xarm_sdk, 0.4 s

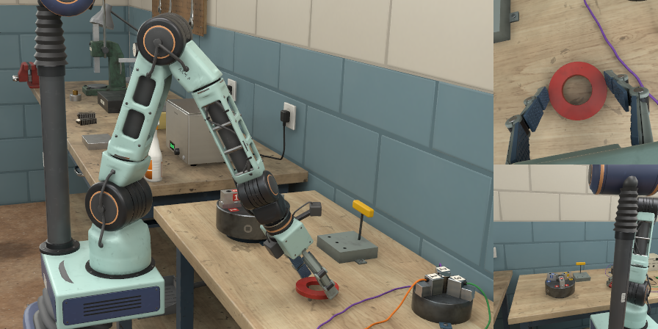R 437 -140 33, 56 6 -83, 10 -100 0, 96. Base. Camera -259 -1382 690, 37 89 -27, 93 -38 3
arm.set_servo_cartesian([437.2, -140.2, 33.1, -179.9, -34.3, 5.5])
arm.set_gripper_position(589)
base.move(0.0, 0.0, 0.0)

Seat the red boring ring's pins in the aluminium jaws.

arm.set_servo_cartesian([437.3, -140.6, 33.1, -179.9, -34.2, 5.6])
arm.set_gripper_position(527)
